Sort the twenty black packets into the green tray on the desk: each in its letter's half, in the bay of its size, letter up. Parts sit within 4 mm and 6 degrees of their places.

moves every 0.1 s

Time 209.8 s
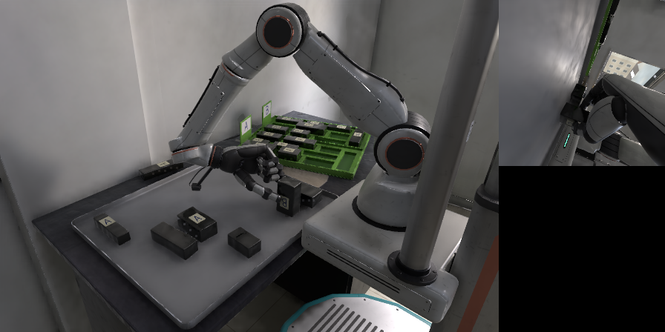C527 R518629454571536440564501577019t521539676i521594678m509564589r485561580l469559572e516521445

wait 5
Rt501520495i503480495
R501499501t500503499i500497499
R500499501t500499500i500501500
Rt500499500i500501500
R500499501t500498500i500501500
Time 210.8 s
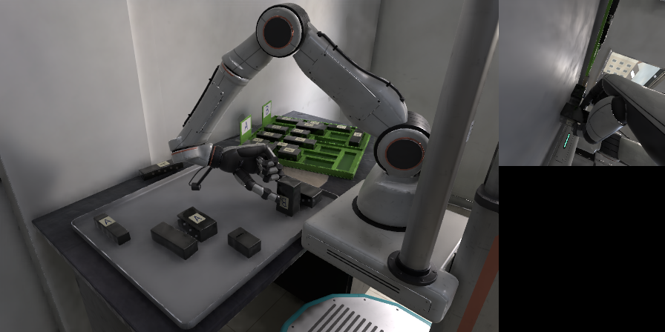C527 R518629454571536440564501577022t521537676i521596678m509564589r485561580l469559572e516521445

R500498501t500498500i500502500
R498497502500499500500t500493500i500507500m500499505r500498503l501498503
R495496503500497500500i500507500m500497510r501496505l500498505
R490494504500493500500i500504500m500497510r500497509l501496506
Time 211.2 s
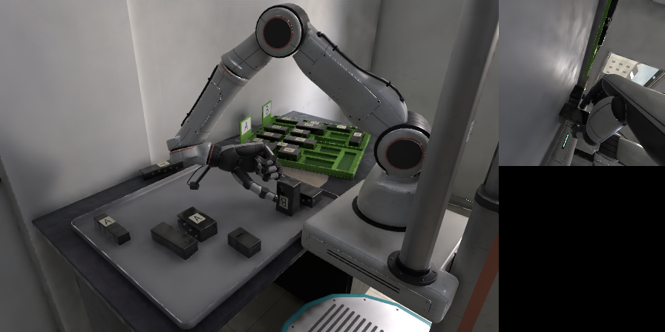C527 R517628455573536442562501578030t521531676i521602678m509563594r486559582l469557575e515522444

R485492505500488500500m499499510r500500506l501498507
R480488502500481500500m499500507r500500504l501500505
R477485498500476500500m500500503r500500503l500501504
R476482490500473499500m500501503r500500503l501500503
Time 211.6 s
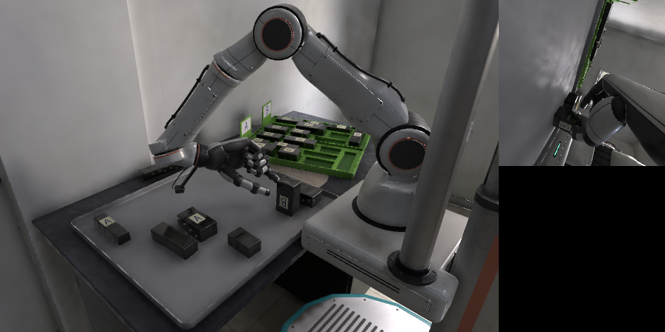C527 R508623457585536463540501592031t521530676i521603678m509561603r486558589l469556582e513521436

R477482485500471499500m500501502r500500503l500500502
R481484482500470500500r500500503l501500502
R487487480500470500500r500499502
R497492478501471499500
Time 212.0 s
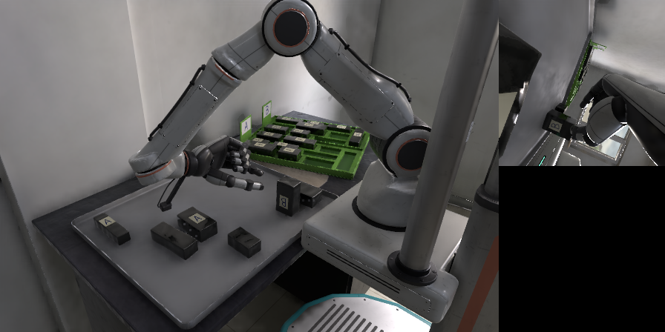C527 R500616452594535503497501600032t521530676i521603678m509562605r486558593l470556585e516516420

R506499476501472499500
R515505475500472500500
R522509474500471500500
R525510476500472501500
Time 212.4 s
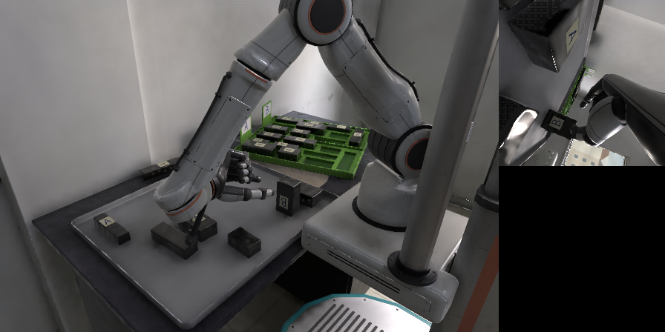C527 R504618444584533543454500589032t521530676i521603678m509562605r486557593l470556585e526509405

R524510480500474501500
R522509486500478500500
R518508492499483500500
R512505497499490501500
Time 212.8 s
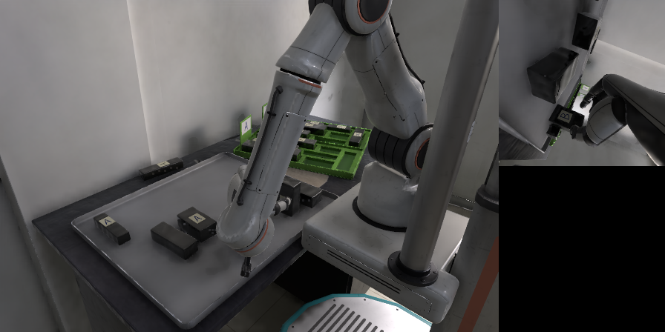C527 R512622438564533570426499567032t521530676i521603678m509562605r486557593l470556585e537505396

R507503501499495501500
R503501502
hold
hold
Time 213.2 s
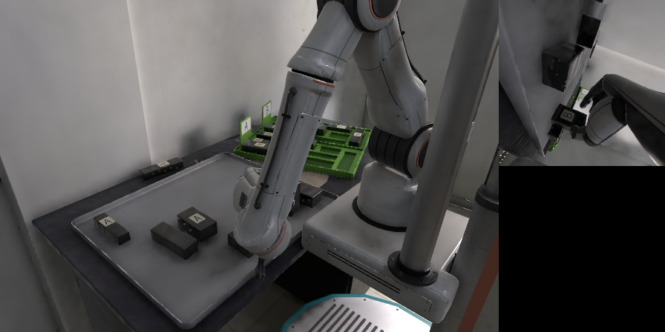C527 R514623438560534573423499564032t521530676i521603678m509562605r486557593l470556585e539504395

R501501503499500499500t500494500i500505500
R502502506t500491500i500509500
R503503507
R505503507t501496500
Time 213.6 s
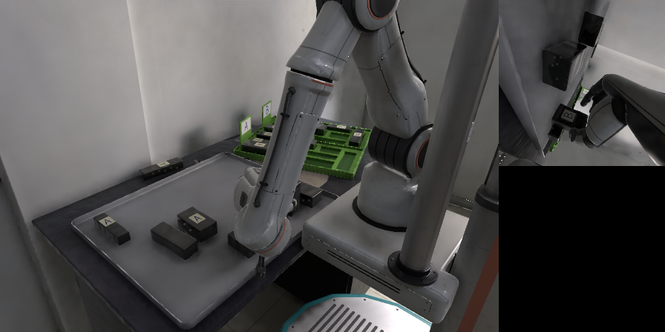C527 R514624440560534573423500564043t521522676i521611678m509562605r486557593l470556585e538504396

R509504510
R511505513
R510504511
R507502507
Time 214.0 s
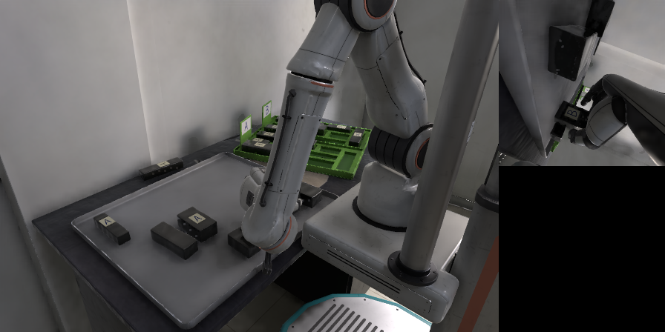C527 R518626444560533573423500564045t522521676i521612678m509562605r486557593l470556585e538503397

hold
R501500502
hold
hold
Rt499505500i500497500
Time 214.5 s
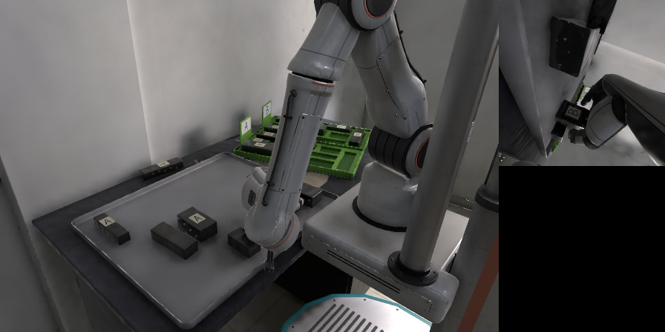C527 R519627445560534573423500564045t522521676i521612678m509562605r486557593l470556585e538503397

Rt499510500i500491500
Rt500512500i500488500
Rt501509499i501491499m500500499r500500499l500500499
Rt502520496i503481496m500500496r500500496l500500496
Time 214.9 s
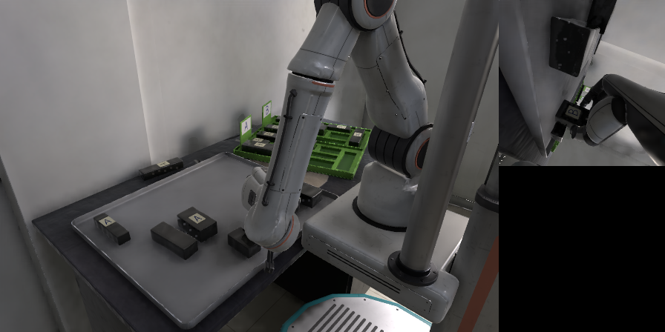C527 R519626445560534573423500564031t521530676i521604678m509562605r486557593l470556584e538503397

Rt503533491i504468491m500500495l501500496
Rt503536489i504465489m500500495r500500496l501501496
R501496500t503538489i504463489m500500495r500500496l501501496
R501490501i505463489m500500496r500501496
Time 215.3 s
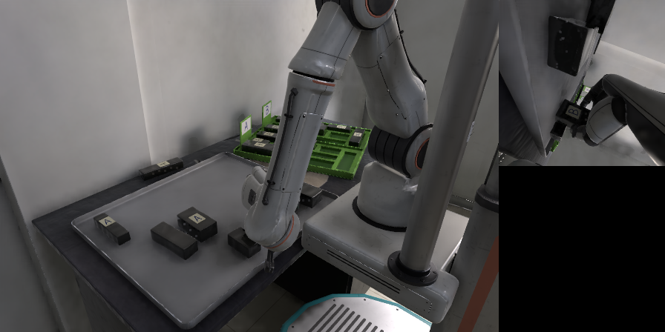C527 R519625445560534573423500564029t521532676i521603678m509562598r486557587l470557579e539503397

R500480502m500500496r500501496l500501497
R500473506499501500500t503536490i505464490m500500496r500501496l500501497
R502470518497504503500t503535490i505466490m500500496r500501496l500501497
R503471531494507505500t503533491i505467491m500500496r499501496l500501497
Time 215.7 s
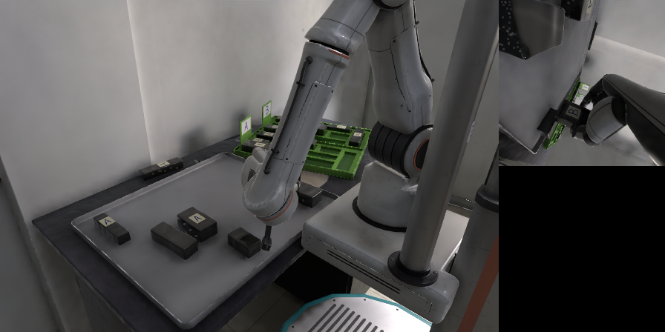C527 R519614450562539569426500567029t521532676i522603678m509562593r486558582l470558575e549496405

R504474543492509508500t502532492i504469492m500501496r499501497l500501497
R505478550492511510500t503531492r499502498l500501498
R505480553492511511500m500502498
R505482553492511511500
